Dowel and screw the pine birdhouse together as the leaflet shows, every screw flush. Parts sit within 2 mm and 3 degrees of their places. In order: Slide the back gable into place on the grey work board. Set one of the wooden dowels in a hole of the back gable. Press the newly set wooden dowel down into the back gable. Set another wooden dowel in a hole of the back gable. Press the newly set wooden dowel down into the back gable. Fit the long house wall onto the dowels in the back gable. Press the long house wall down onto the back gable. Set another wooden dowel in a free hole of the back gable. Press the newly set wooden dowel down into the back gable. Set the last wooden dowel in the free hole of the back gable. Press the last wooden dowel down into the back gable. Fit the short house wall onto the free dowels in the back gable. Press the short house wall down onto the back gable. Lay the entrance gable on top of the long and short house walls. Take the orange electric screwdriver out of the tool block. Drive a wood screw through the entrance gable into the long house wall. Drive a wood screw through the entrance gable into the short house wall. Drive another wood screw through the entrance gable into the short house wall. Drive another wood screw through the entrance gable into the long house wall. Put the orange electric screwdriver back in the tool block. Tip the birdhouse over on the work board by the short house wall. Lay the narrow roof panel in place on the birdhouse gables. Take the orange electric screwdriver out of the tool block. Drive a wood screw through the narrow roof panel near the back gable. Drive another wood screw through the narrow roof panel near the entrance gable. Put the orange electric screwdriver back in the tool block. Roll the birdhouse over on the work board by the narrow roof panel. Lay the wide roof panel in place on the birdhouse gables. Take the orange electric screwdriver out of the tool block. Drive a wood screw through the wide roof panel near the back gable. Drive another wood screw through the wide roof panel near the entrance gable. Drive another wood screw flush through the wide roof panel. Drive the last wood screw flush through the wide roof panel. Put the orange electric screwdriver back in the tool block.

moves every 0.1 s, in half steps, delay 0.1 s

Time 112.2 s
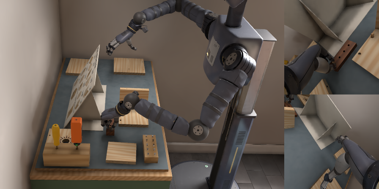C534 R493723687500600500413500450096t515464606i521629607m504630608r488631605l470624585e573666752 L485761566499600500594501466000t515464625i516444627m507457574r490460566l479461559e581726527

Lt501492497i502510496m500500498r500499498l500499498
Lt501488495i502513495m500500497r500500497l501500497
Li502511495m500500497l501499497
Li501509496m500500497r500500497l501499497
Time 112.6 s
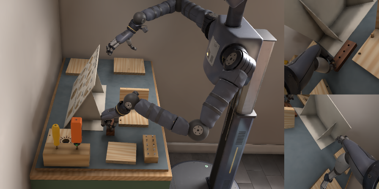C534 R493723687500600500413500450096t515464606i521629607m504630608r488631605l470624585e573666752 L485761566499600500594501466000t515465625i517448626m507457572r490459564l479461558e581726527

Lt502487496i502508497m500500497r500500497
L502490501
L502472501i501508497m500500497r500500497l500500498
L503462510500500500500t502489497i500505498m500500497l500500498
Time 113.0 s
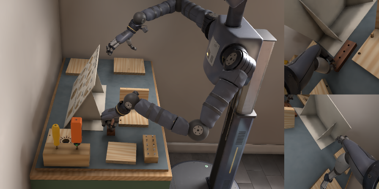C534 R493723687500600500413500450096t515464606i521629607m504630608r488631605l470624585e573666752 L486760566500600500594500466000t515465625i518449626m507457569r490460561l479460555e580726527

L509462521t502493498i500502499m500500497r500499497l500500498
L515474531i500501499m500499498l500499499
L517486535t502492498m500499500r499498500
L513494527l500500501
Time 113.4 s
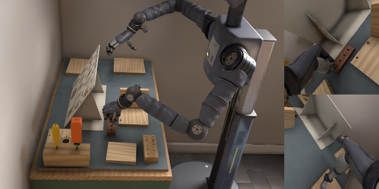C534 R493723687500600500413500450096t515464606i521629607m504630608r488631605l470624585e573666752 L487754570499600500594501466000t515466625i517449625m507456565r490459558l479460553e580726527

hold
hold
L510500517502500497500
L519500538504500498500
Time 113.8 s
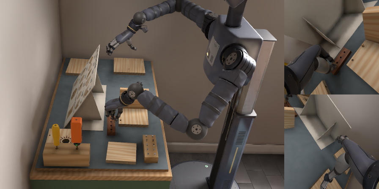C534 R493723687500600500413500450096t515464606i521629607m504630608r488631605l470624585e573666752 L489753574500600500594500466000t515466625i517448626m507455566r490458559l478460554e579727529

L527500554505500496500
L529504558505500496500
L520516541504500498500
L510530520
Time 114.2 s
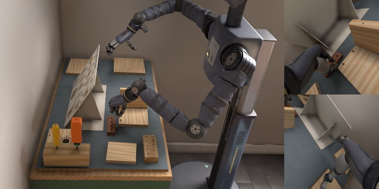C534 R493723687500600500413500450096t515464606i521629607m504630608r488631605l470624585e573666752 L495753584502600504594499466000t516466625i517448626m507455566r490458559l478460554e580729532

L504522505
hold
Lt500492498i501505498m500500501
L500500500t499491498i501506498m500501500
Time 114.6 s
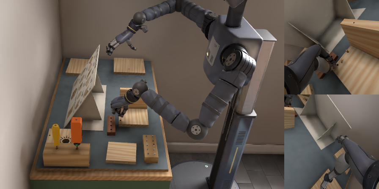C534 R493723687500600500413500450096t515464606i521629607m504630608r488631605l470624585e573666752 L496757587503600505594499466000t516462624i517451625m507455566r490458559l478460554e582731534

Lt500490498i501507498m500500499r500500499l500499499
Lt500489497m500500498r500500498
Lt500490497i501505498r500500499
Lt501487496i502511496r500500499
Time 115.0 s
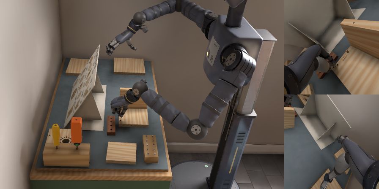C534 R493723687500600500413500450096t515464606i521629607m504630608r488631605l470624585e573666752 L496757587502600505594499466000t516461625i517450625m507456565r490458558l478459553e582731534

Lt500494499i501504499m500499498r500499498l500499498
Lt500496499m500500501r500499500l501500500
Li501504499m500500502r500500501l501501501
Lt500497498i500503499m500501504r500501503l501502503
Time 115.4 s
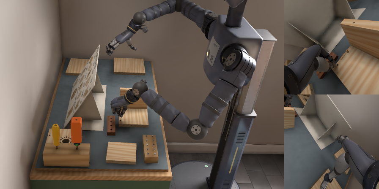C534 R493723687500600500413500450096t515464606i521629607m504630608r488631605l470624585e573666752 L496757587503600505594499466000t515460625i517449625m507455564r490457557l478458551e582731534

Lt500496498m500501503r500501503
Lr500501502
Ll500500501
Lt500499500i500498501
